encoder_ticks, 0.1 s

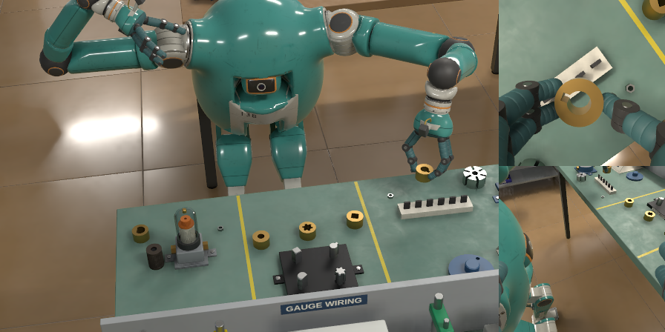R joints -4 79 99 134 -29 78 -99, 229 -236 301, 35 80 -49, 93 -37 4, 126, tips 0 -75 146, 12 74 147, -12 74 147. L joints 93 79 -36 87 -88 94 -98, 604 332 114, 26 -19 -95, -63 -78 -1, 30, tips 0 23 145, 12 -24 146, -12 -24 146. Torso joints 361. Base. Camera 2083 -144 1360, -78 4 -62, 9 99 -6
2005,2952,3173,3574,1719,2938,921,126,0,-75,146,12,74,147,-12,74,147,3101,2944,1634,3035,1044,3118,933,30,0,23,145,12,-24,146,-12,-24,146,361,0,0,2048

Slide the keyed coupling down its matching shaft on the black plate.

2003,2951,3167,3572,1717,2938,915,126,0,-75,146,12,74,147,-12,74,147,3105,2939,1631,3029,1041,3120,932,15,0,-9,129,12,3,135,-12,3,135,361,7,-2,2030
